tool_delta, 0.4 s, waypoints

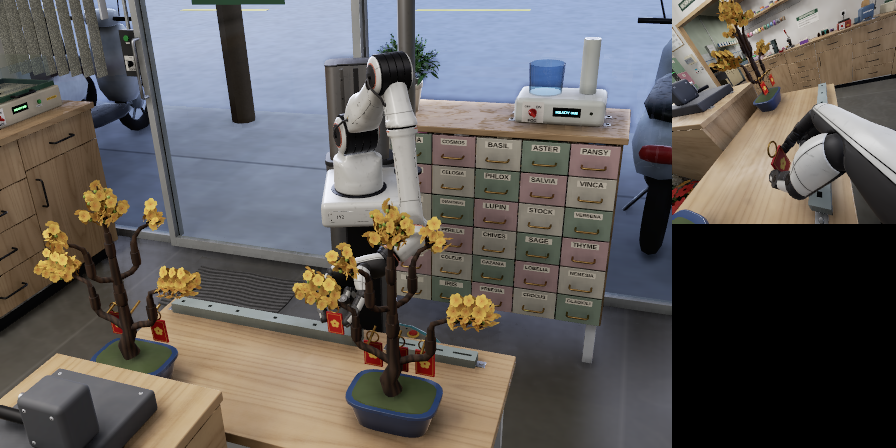R -53 927 1431, -31 59 -74, -92 0 39, 20, tips 21 37 177, 21 95 178, 9 62 91, -14 58 82, -31 58 74. Base. Camera 1033, -2 43 90, 100 6 0

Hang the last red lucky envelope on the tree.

R531588526496498502486t501514497i502486497m500503498r499503498l500501499 B500500500
